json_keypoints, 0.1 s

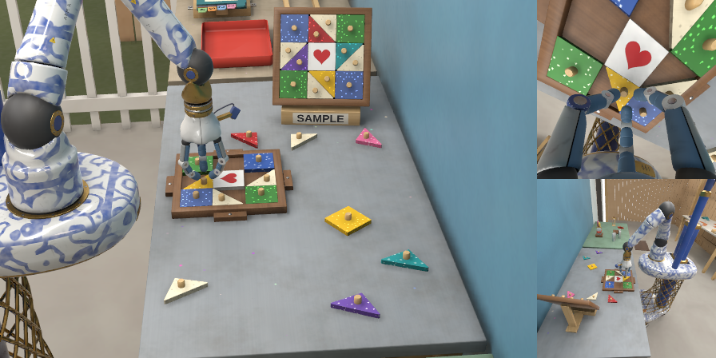R 360 178 54, 1 3 -100, 6 -100 -2, 23, tips 0 -19 147, 17 10 146, -17 10 146. Base. Camera 432 -1361 991, 4 85 -53, 100 -6 -2
{"arm": {"points": [359.2, 174.5, 174.3, 358.5, 198.8, 54.9, 361.2, 156.2, 53.9], "thumb": [0.0, -18.8, 146.5], "index": [17.1, 10.3, 146.2], "middle": [-16.6, 9.8, 146.3]}, "base": [0.0, 0.0, 0.000]}

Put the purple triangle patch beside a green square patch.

{"arm": {"points": [376.1, 148.2, 182.1, 375.6, 172.4, 62.7, 378.0, 130.0, 61.6], "thumb": [0.0, -18.4, 146.5], "index": [16.3, 10.2, 146.2], "middle": [-16.7, 9.9, 146.2]}}
